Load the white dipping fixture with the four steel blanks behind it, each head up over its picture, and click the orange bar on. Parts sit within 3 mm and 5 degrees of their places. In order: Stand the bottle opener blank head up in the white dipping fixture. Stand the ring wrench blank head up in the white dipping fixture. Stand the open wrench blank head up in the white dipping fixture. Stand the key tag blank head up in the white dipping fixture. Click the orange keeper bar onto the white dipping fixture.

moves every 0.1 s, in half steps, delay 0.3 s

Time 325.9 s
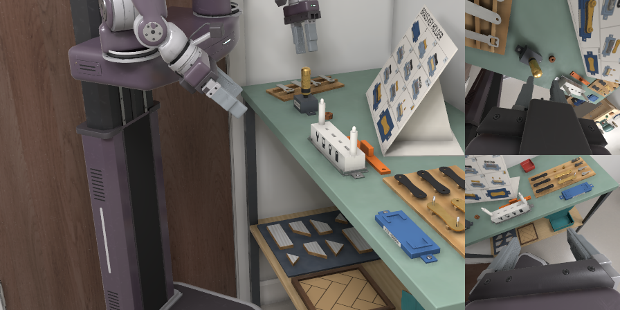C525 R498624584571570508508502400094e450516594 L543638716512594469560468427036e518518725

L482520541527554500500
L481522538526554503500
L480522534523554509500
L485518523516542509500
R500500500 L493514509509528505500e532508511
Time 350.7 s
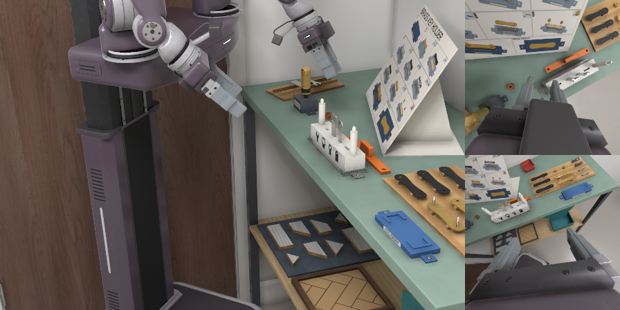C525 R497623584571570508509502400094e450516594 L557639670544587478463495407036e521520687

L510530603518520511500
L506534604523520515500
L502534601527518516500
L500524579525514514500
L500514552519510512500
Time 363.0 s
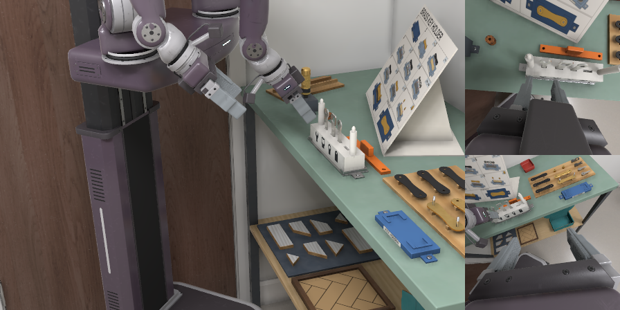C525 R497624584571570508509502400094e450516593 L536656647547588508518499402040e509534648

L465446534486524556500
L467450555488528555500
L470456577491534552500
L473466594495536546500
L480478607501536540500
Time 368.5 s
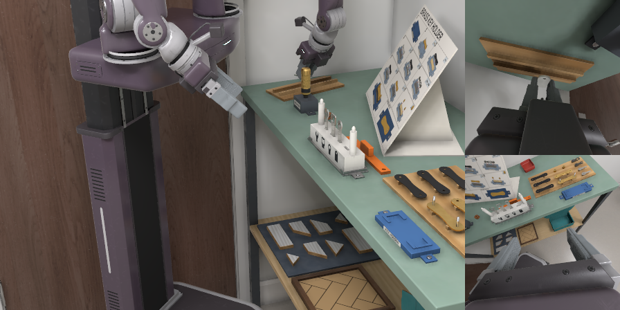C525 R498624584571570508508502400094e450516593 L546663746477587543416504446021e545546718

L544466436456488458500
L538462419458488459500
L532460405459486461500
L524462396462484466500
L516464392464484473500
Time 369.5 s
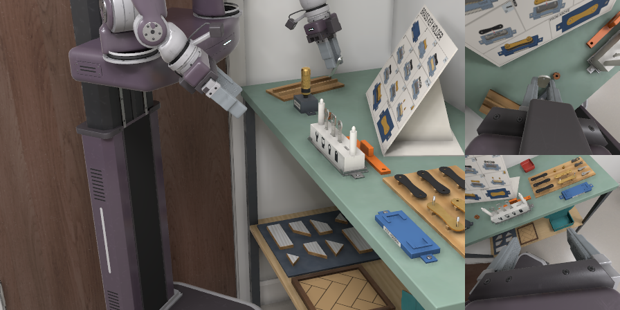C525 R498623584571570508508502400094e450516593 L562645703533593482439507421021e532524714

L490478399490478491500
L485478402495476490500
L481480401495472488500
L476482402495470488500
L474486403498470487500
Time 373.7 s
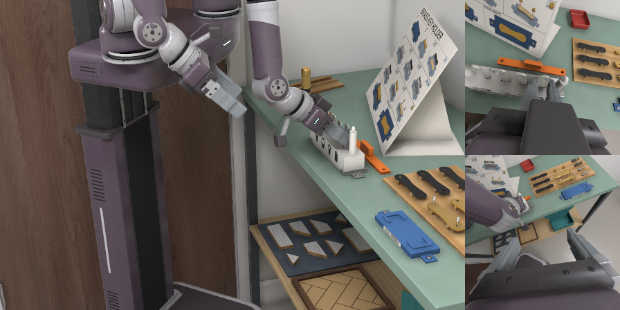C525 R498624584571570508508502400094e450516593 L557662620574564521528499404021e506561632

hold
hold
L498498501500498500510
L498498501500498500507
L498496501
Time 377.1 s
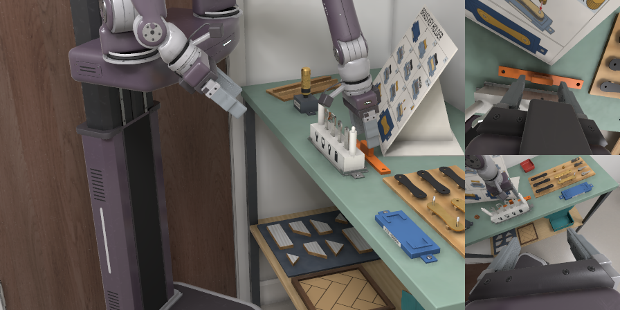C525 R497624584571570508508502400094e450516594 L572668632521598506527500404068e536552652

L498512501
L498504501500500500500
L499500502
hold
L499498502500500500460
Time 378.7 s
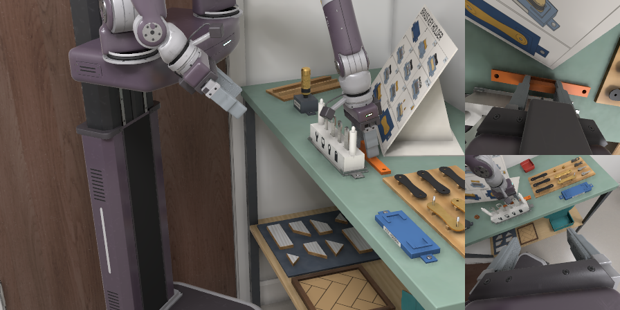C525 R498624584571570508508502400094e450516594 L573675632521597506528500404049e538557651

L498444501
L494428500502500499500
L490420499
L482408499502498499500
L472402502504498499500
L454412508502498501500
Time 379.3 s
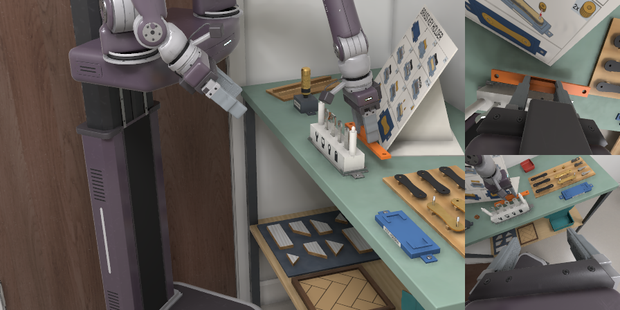C525 R498624584571570508508502400094e450516593 L572663632522597507528500404049e535549652

L438430513499498502500
L437456515499498504500
L447482516498500506500
L466508511
L479524507499500502500
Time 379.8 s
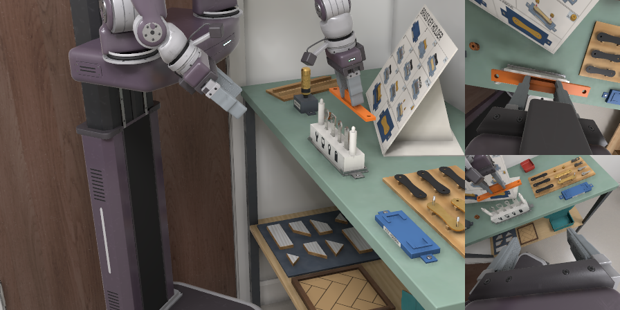C525 R497624584571570508509502400094e450516593 L561641633523597507530500404049e523529658

L490518505
hold
hold
L498498501
hold
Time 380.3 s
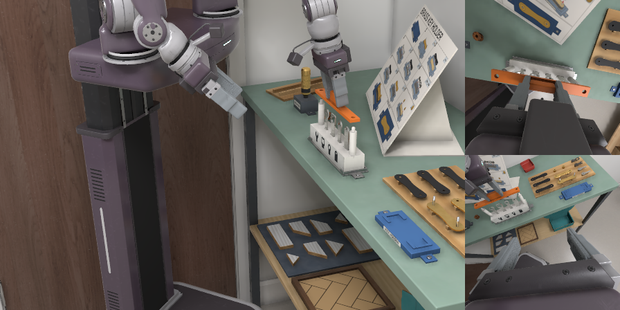C525 R498624583571570508508502400094e450516593 L554643635521598507529500404049e520527658

L499504502
L501508502501500498500
L502508501501500496500
L500508500499500496500
L499508502
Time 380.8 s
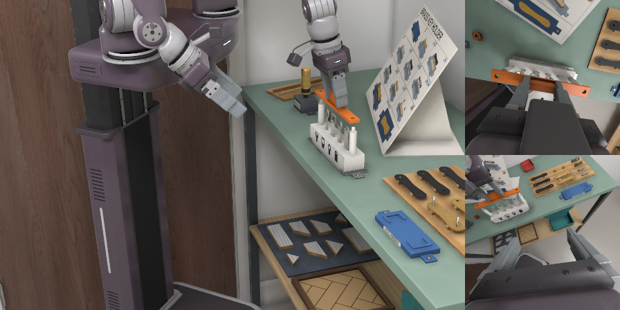C525 R498624584571570508508502400094e450516593 L554644635521598507529500404049e521528658

L499508504501500498500
L499510504
L499510502
L499508502
L499508502
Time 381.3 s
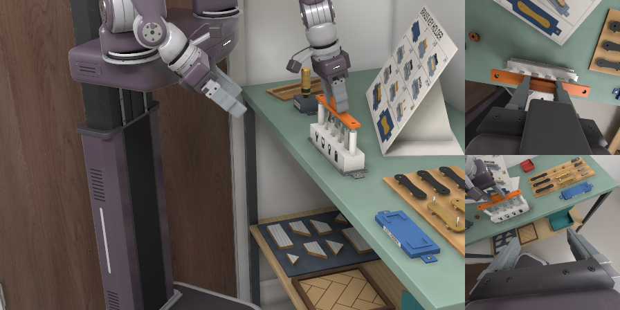C525 R498624584571570508508502400094e450516593 L555647635523597507529500404049e521530656

L497510503
L497508503
L499498502500500500500
hold
hold
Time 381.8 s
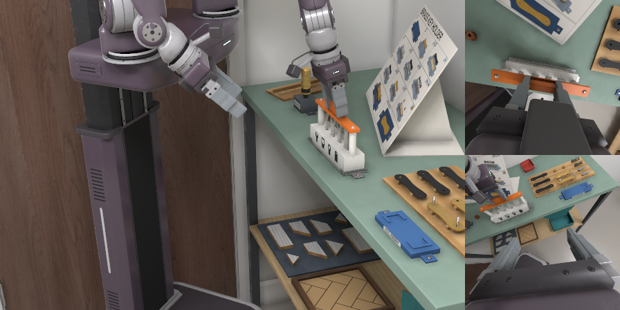C525 R497624584571570508508502400094e450516593 L554650635523597507529500404049e522532655

hold
hold
hold
hold
hold
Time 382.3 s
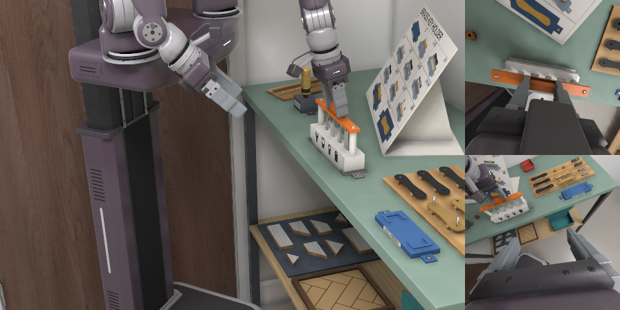C525 R498624584571570508508502400094e450516593 L554650635522597507529500404049e522532655

hold
hold
L499502502
L499506502
L499510502
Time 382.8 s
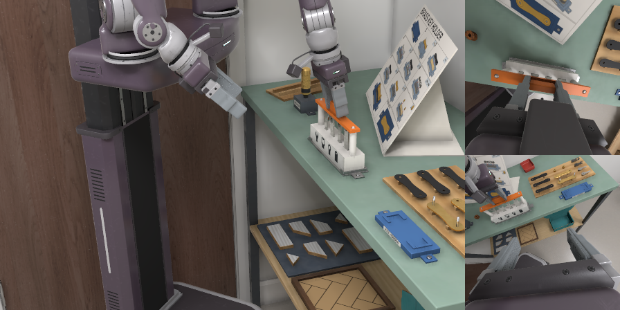C525 R498624584571570508508502400094e450516593 L554650635522597507529500404049e522532655

L499514502
L501518502
L501520502
L499520502
hold
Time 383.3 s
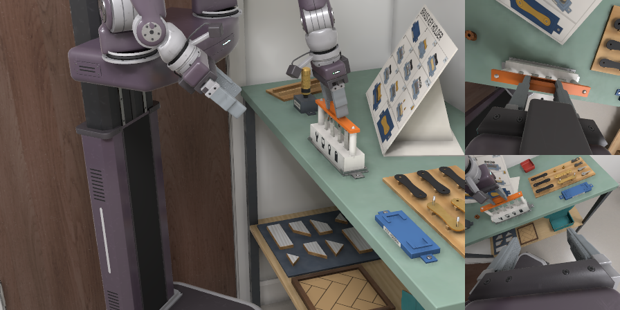C525 R497623584571570508508502400094e450516593 L554650635523597507529500404049e522532655

hold
hold
hold
hold
L499514502
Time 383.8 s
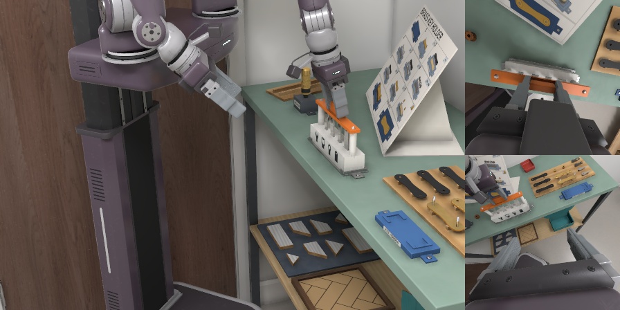C525 R497624584571570508508502400094e450516593 L555650635523597507529500404049e522532655

L499508502
L499504502
L498500501
L498498501
L498496501
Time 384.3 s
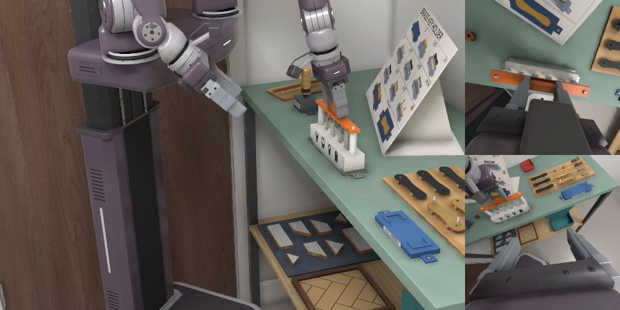C525 R497624584571570508508502400094e450516593 L555650635523597507529500404049e522532655

hold
hold
hold
hold
hold
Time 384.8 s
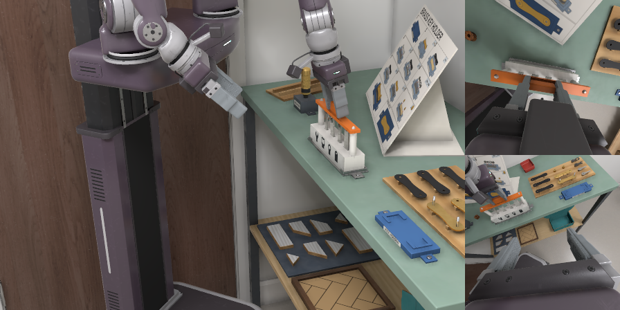C525 R498624584571570508508502400094e450516594 L555650635523597507529500404049e522532655

hold
hold
hold
hold
L498498501500498500522
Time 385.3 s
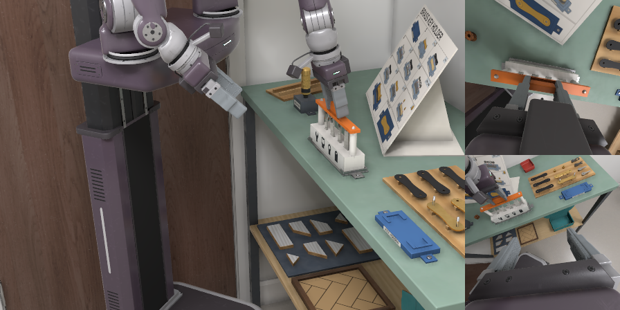C525 R498624584571570508508502400094e450516594 L555650635523597507529500404049e522532655

L498496501
L495478503
L493456502
L490434499
L488422499
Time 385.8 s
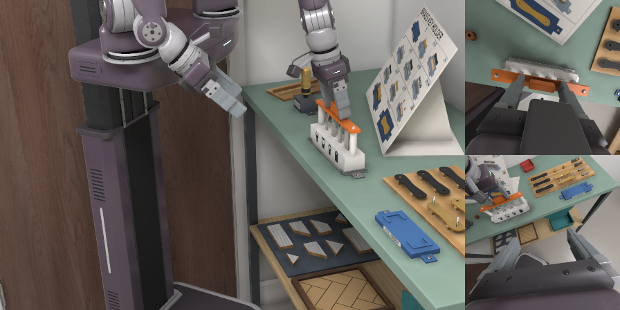C525 R498624584571570508508502400094e450516594 L554649635523597507530500405071e522532655

L488420499
L488424499
L488438499
L492454500
L496476501
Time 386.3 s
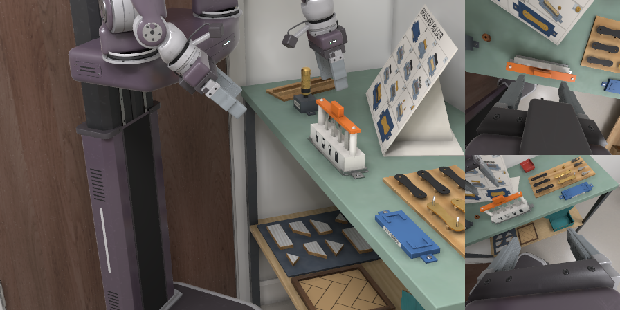C525 R497624584571570508509502400094e450516593 L552630634523597507530499405071e515520662

hold
hold
hold
hold
hold
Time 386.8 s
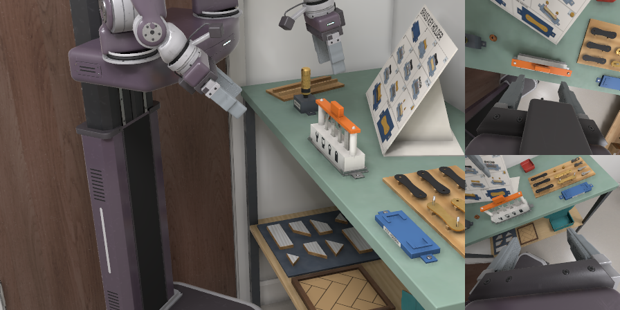C525 R497624584571570508508502400094e450516593 L550622634523597507530500405071e510515667

hold
hold
hold
hold
hold
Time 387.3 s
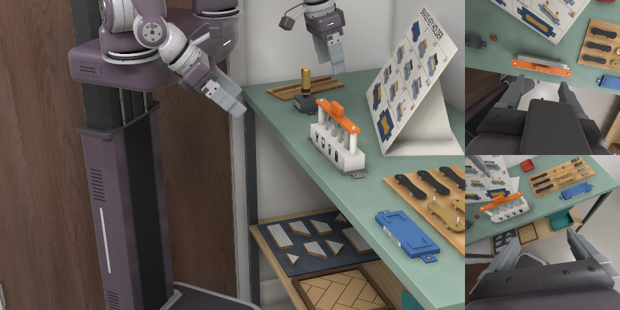C525 R497624584571570508508502400094e450516593 L550622634523597507530500405071e510515666

hold
hold
hold
hold
hold
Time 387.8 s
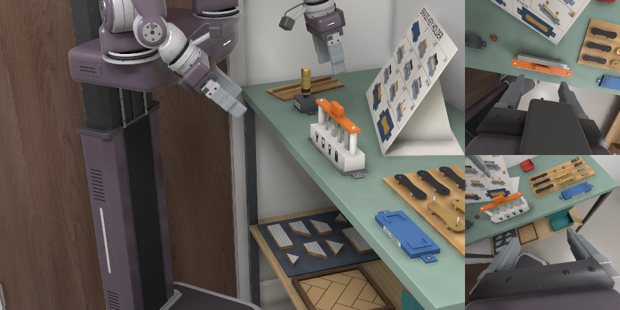C525 R498624584571570508508502400094e450516593 L550622634523597507530500405071e510515666

done
